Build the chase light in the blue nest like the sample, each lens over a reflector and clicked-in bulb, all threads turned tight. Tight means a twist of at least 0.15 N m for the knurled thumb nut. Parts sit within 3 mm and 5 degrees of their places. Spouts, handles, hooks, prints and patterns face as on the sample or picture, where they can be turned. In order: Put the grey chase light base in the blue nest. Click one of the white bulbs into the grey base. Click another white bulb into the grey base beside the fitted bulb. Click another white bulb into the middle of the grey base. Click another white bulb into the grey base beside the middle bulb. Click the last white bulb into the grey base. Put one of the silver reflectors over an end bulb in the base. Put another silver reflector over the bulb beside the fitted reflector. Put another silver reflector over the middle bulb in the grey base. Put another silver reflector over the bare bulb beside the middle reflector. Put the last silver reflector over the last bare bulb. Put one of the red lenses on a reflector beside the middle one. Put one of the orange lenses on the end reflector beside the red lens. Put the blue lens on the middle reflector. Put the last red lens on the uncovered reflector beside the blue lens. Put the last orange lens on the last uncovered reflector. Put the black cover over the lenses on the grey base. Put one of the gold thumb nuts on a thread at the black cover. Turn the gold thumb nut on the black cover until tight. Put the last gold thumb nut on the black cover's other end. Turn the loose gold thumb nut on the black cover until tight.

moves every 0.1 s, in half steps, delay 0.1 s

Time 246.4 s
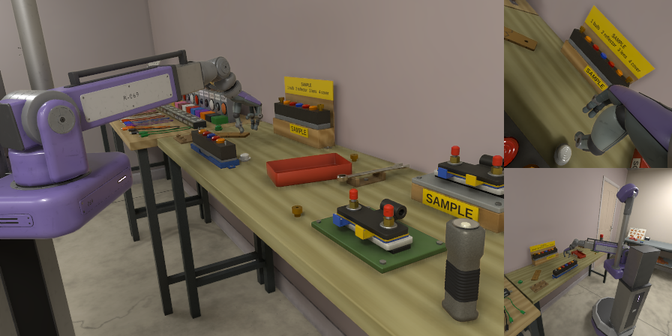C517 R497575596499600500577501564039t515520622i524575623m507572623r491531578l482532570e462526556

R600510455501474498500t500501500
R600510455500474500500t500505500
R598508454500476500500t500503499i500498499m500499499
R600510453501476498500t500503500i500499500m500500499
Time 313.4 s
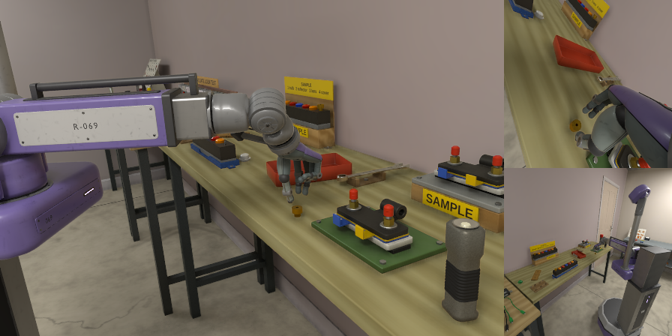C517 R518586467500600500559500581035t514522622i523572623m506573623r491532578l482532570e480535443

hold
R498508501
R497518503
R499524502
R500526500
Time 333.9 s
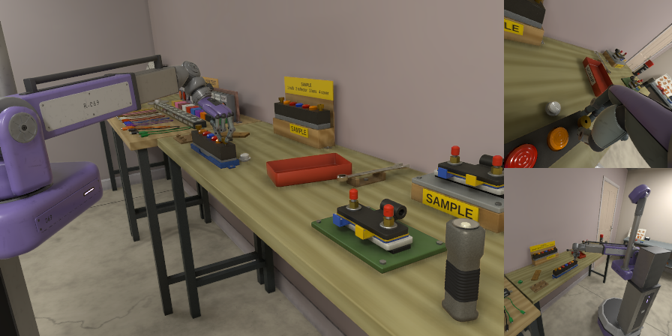C517 R473577580501600501573500432018t514530622i524564623m506563623r492529570l483530560e440527574

R501498498499496502500t501500500i500502500m500501500
R501498498499428502500t501498500i500504500m500503500
R499498498500392500500t502495500i500504500m500507500r500500502l500500502
R499498498500384500500i500503500r500501503l500501505
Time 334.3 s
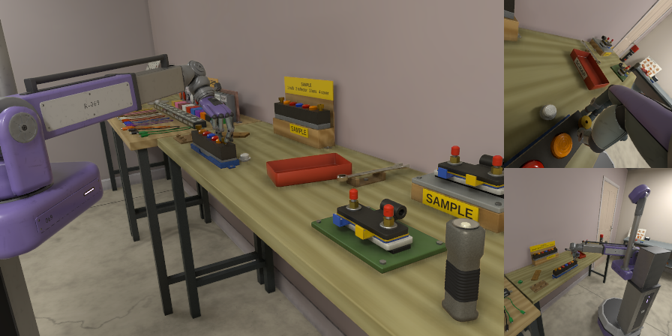C517 R473577580499600500583501444022t515529622i524567623m506565623r492529571l483530561e436527567

R499498498501384498500t500497500i499502499m500504499r499502504
R499498498502384499500r499501503
R499498498502384501500m500499500r499501503l500500503
R501498496502386501500l500500503
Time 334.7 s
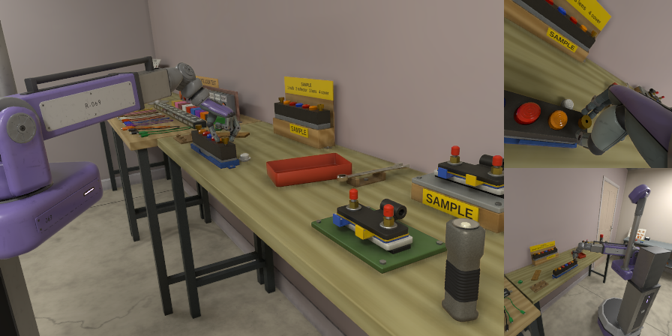C517 R473577580499600499597501524030t515525622i524569623m506570622r491531575l483531565e435528546

R501498496502384499500r500501502
R501496496504384499500l500501503
R503496497504384501500t500501500r500500501
R502496499502388501500i500501500m500498500l499502503
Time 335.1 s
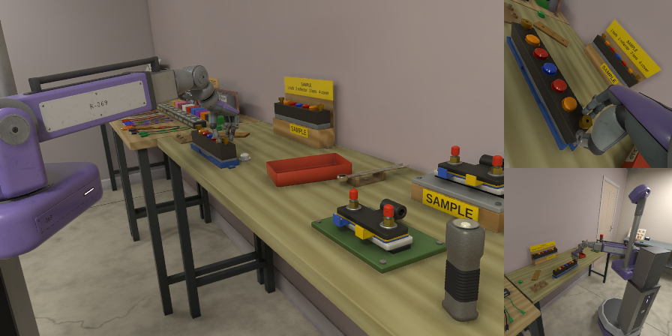C517 R473577579500600499548501588030t515525622i523569623m506569623r491532578l483531568e449528533

R502496499502406501500t500505500i500498500m500495500
R502498499501428502500i500494500m500495500
R501498498501458502500t500504500i500491500m500495500l500500501
R500498500501484502500t500504500i500496500m500499500
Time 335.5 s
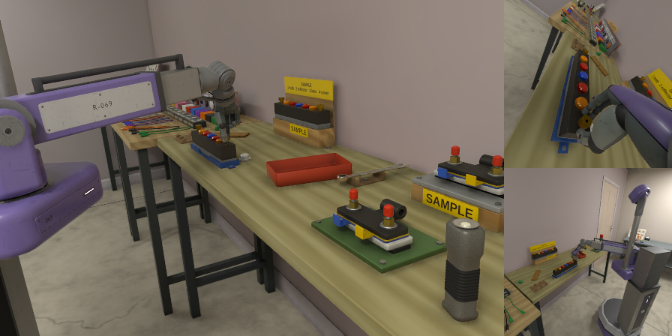C517 R474577579501600500489500599022t515529622i524567623m506565623r491532579l482533570e462528534

Rt500504500i500503500
R499498498t500504500i500504500
Rt500503499i500495499m500496499r500500499l501500500
Rt501508497i499490498m500492497r500499496l501500497
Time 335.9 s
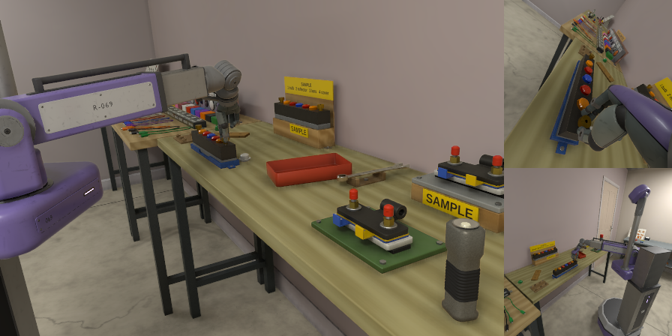C517 R473577579500600500486500599019t515532622i524567623m506565623r491532579l482532571e463528534

Rl502499496
Ri499495499m500494498r500499496
R499498498t501509497i499495499r500499496l502499496
Rt501511496i499494499m500494498r500499496l501499496
Rr500499496
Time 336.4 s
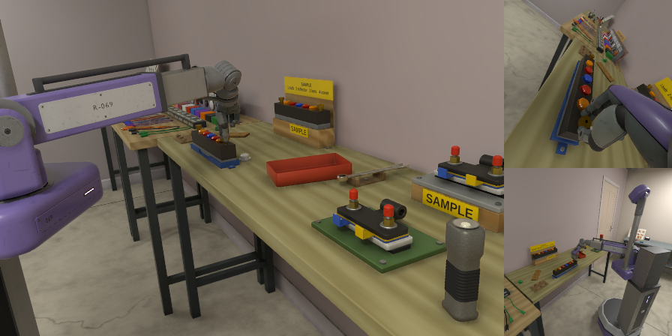C517 R473577579500600500486500599016t515532621i524564623m506563623r491530574l483531564e463528534

Rr500499496l501499496
R499498498500524500500m499493497r500499496l501500496
R497500497500570500500
R497500497500602500500t502512496i499494499r500499496
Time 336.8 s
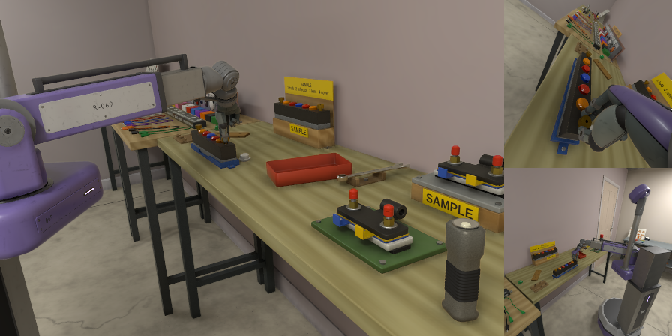C517 R473577579500600500507500600016t515532621i524563623m506562623r492529570l484530560e458528533

R496498499500614500500t502513495i499493498m500492497r500499496l500501498
R498498499499616498500t503515495i499492498m500491497r500500496
R498498499499618498500t503515494i498491498r500500496
R498498499501616498500m500491496
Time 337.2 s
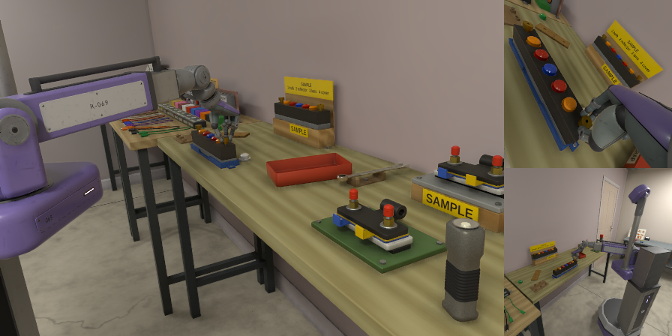C517 R473577579499600500578501563015t515533621i524563623m506563623r492528566l483531557e440528538

R498498499501618498500r500500497
R500498500499616498500
R500498500499616498500
R500498500498618499500t501508498i499496499m500496499r500500499
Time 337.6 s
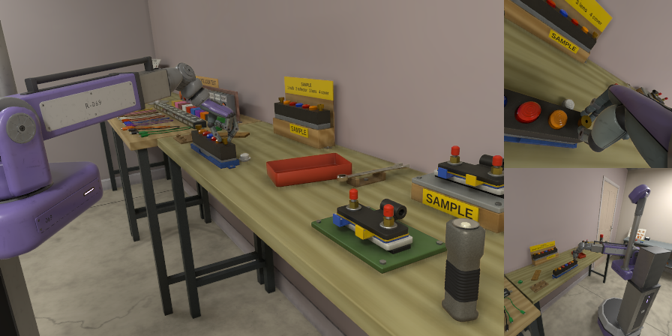C517 R473577579500600501599500485015t515532621i524563623m506562622r492528565l483531557e433528557

R500498500498618499500t500501500i500501500m500501500r500500501
R500498500498606499500t500500499
R500498500498584501500t500500499i500501500m500501500
R501498498498532501500t501500500i500501500m500501500r500500499
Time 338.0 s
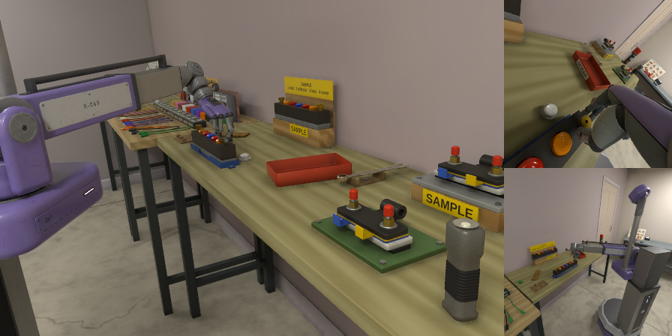C517 R473577580501600501563500422019t515531621i524565623m506564623r492528566l483531557e441528576

R501498498498458501500t501499500i500501500m500501500r500500499
R499498498499406502500t501496500i500505500m500505500r499500500
R499498498500386500500t500495500i500505500m500506500r500501505l499501504
R501498498501384498500m500506500r500501506l500500508
